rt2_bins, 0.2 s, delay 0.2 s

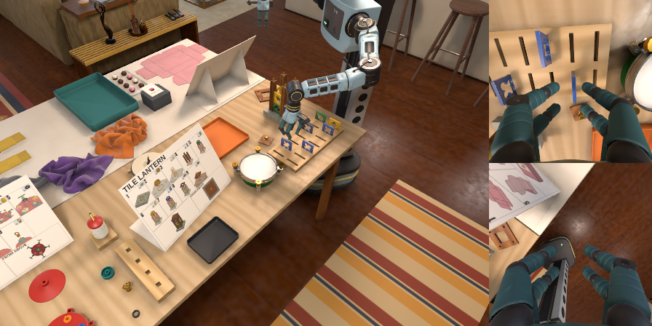R 379 -319 275, 1 0 -100, -31 -95 0, 36, tips 19 -26 131, 19 26 131, -19 26 131, -19 -25 131. L 480 452 119, -1 -1 -100, 89 45 -1, 31, tips 19 24 131, 19 -23 131, -19 -23 131, -19 23 131. Base. Camera 979 1539 1157, -17 -67 -72, -97 26 -1

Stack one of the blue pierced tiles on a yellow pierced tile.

0 128 128 128 128 128 128 172 128 128 128 128 128 128 128 128 128 128 128 128 128 128 124 128 128 128 185 128 128 128 128 128 128 128 128 128 128 128 128 128 128 128
